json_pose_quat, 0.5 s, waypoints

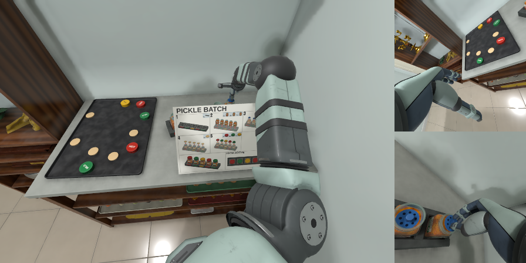R 537 -635 132, 0 0 -100, 65 -76 0, 5, tips 13 31 105, 20 49 106, 5 47 105, -8 35 50. L 379 228 321, 0 0 -100, -100 0 0, 81, tips 13 10 103, 18 -89 104, 3 -89 105, -11 -90 102. Base. Head -39 49. Camera 115 -50 640, 51 -41 -75, -63 -78 0
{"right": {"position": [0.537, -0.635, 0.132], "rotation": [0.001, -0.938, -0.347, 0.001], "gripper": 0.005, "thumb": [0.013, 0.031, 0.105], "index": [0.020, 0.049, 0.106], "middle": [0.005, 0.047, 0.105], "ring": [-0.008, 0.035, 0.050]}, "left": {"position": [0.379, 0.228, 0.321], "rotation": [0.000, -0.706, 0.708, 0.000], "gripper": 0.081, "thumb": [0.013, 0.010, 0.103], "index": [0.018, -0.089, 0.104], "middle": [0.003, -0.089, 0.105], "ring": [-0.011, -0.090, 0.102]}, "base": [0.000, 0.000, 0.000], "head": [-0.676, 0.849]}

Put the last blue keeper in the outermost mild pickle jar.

{"right": {"position": [0.538, -0.635, 0.112], "rotation": [0.001, -0.938, -0.347, 0.000], "gripper": 0.000, "thumb": [0.014, 0.037, 0.103], "index": [0.019, 0.044, 0.104], "middle": [0.005, 0.046, 0.105]}, "head": [-0.674, 0.849]}
